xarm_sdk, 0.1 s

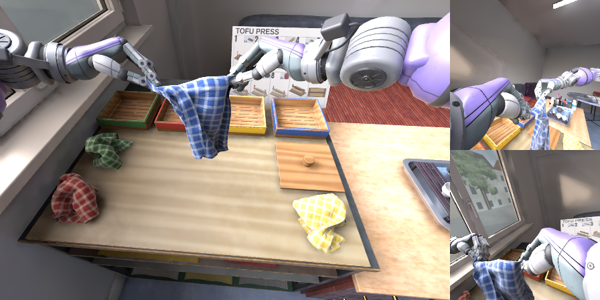R 530 -18 332, -4 80 -60, 97 18 18, 0, tips 15 45 123, 21 52 126, 3 45 124, -13 47 121. L 510 141 331, -23 -78 -59, -71 54 -44, 0, tips 14 -47 124, 22 -52 126, 4 -49 127, -13 -47 122. Base. Head 0 50. Camera 172 0 540, 64 0 -77, 0 -100 0
right.set_servo_cartesian([529.9, -18.1, 331.6, 163.6, -51.2, 113.4])
right.set_gripper_position(0)
right.move_thumb(14.6, 44.8, 123.4)
right.move_index(21.4, 51.5, 126.0)
right.move_middle(3.4, 45.2, 124.3)
right.move_ring(-13.0, 46.8, 121.5)
left.set_servo_cartesian([510.4, 141.3, 331.2, -142.8, -42.7, -154.7])
left.set_gripper_position(0)
left.move_thumb(14.4, -47.1, 124.4)
left.move_index(22.0, -52.5, 126.0)
left.move_middle(4.0, -48.7, 126.6)
left.move_ring(-12.7, -47.1, 121.9)
base.move(0.0, 0.0, 0.0)
head.move(0.1, 50.0)

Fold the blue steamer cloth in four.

right.set_servo_cartesian([529.9, -18.2, 331.7, 163.6, -51.2, 113.4])
right.set_gripper_position(1)
right.move_thumb(20.7, 82.5, 99.2)
right.move_index(18.0, 23.5, 111.1)
right.move_middle(5.8, 34.9, 118.0)
right.move_ring(-13.0, 47.4, 121.5)
left.set_servo_cartesian([510.3, 141.4, 331.3, -142.7, -42.8, -154.7])
left.move_thumb(18.4, -74.1, 110.4)
left.move_index(20.0, -38.5, 119.0)
left.move_middle(5.0, -43.7, 121.6)
left.move_ring(-13.7, -54.1, 122.9)
head.move(0.0, 50.0)
